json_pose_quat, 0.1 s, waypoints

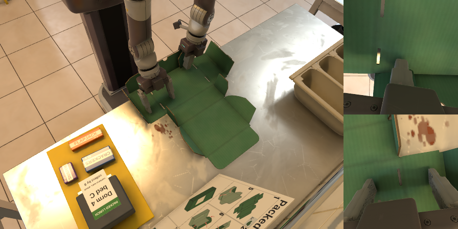R 458 -106 19, 44 0 -90, 1 -100 0, 94. L 382 79 26, 4 -20 -98, -1 -98 20, 0. Base. Camera 839 -371 776, -36 31 -88, 60 80 4
{"right": {"position": [0.458, -0.106, 0.019], "rotation": [0.001, -0.975, -0.002, -0.223], "gripper": 0.094}, "left": {"position": [0.382, 0.079, 0.026], "rotation": [0.100, 0.995, -0.005, 0.020], "gripper": 0.000}, "base": [0.000, 0.000, 0.000]}

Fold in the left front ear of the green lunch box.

{"right": {"position": [0.455, -0.107, 0.008], "rotation": [0.001, -0.976, -0.008, -0.218]}, "left": {"position": [0.446, 0.098, 0.049], "rotation": [0.107, 0.989, -0.013, 0.098]}}
